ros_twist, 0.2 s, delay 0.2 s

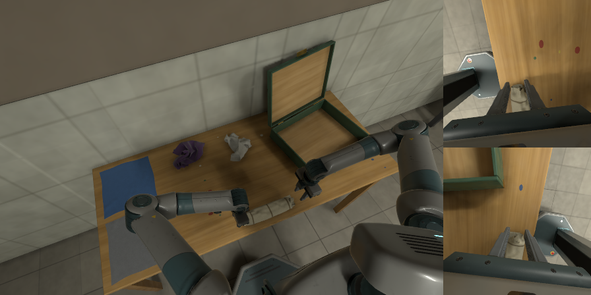R 413 -240 70, 0 0 -100, -100 1 0, 40. L 413 93 70, -1 0 -100, 100 0 -1, 40. Base. Camera 139 231 1168, 52 -16 -84, -36 -93 -4

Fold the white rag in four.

right_twist: {linear: {x: -0.001, y: 0.002, z: 0.003}, angular: {x: 0.00, y: 0.00, z: 0.00}}
right_gripper: {position: 0.040}
left_twist: {linear: {x: 0.000, y: 0.000, z: 0.000}, angular: {x: 0.00, y: 0.00, z: 0.00}}
left_gripper: {position: 0.040}
cmd_vel: {linear: {x: 0.000, y: 0.000}, angular: {z: 0.00}}
